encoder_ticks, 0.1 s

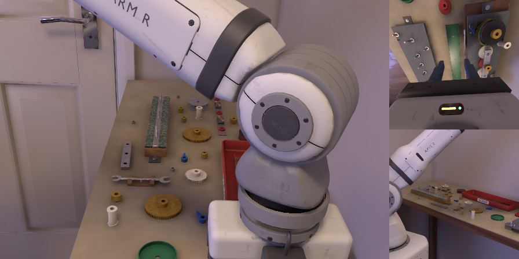R joints 45 40 73 1 67 -120, 516 -449 104, 1 1 -100, 97 -26 0, 49. Torso joints 435. Base. Camera 367 -687 444, 26 85 -47, 96 -27 5
2557,2500,2884,2054,2808,684,49,435,0,0,2048

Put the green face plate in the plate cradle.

2582,2534,2865,2047,2791,657,49,435,0,0,2048
